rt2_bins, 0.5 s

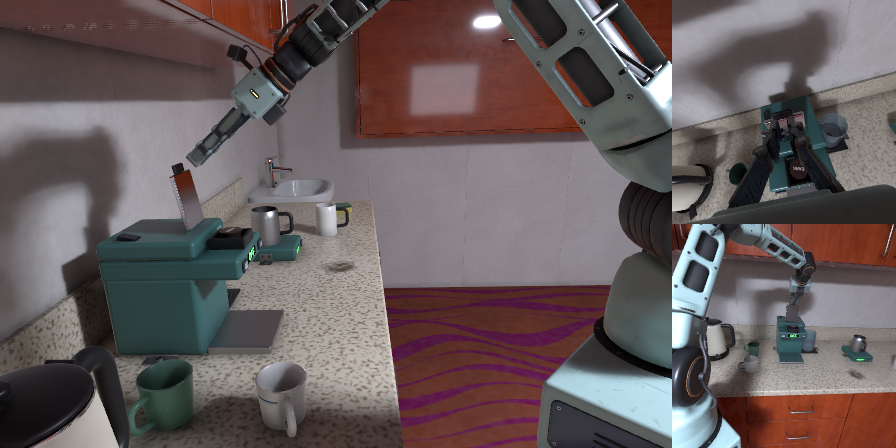R 703 207 361, 54 54 -65, 71 -71 0, 14. Camera -48 558 449, 72 -64 -28, -67 -74 -4

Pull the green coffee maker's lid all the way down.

0 156 156 126 141 115 128 229
